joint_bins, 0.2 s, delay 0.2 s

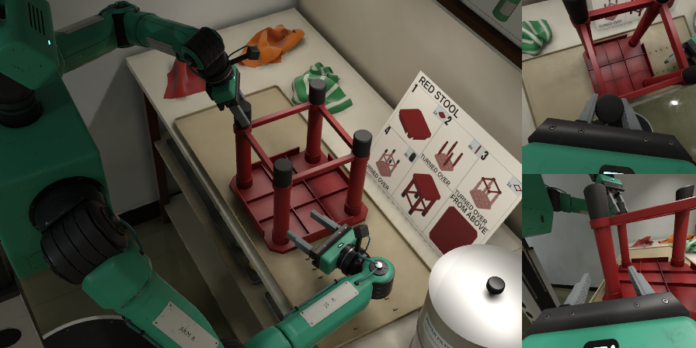R joints 27 25 -20 73 -59 99 -87, 557 -170 123, -32 95 0, 95 32 0, 71. L joints 69 37 -64 122 -117 94 48, 542 96 258, 36 -19 -91, -47 -88 0, 41. Torso joints 679. Base. Camera -1 -1039 1378, 32 61 -73, 89 -46 0

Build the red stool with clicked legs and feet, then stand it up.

129 128 128 127 128 128 128 165 127 128 127 127 127 126 127 3 128 128 128 128
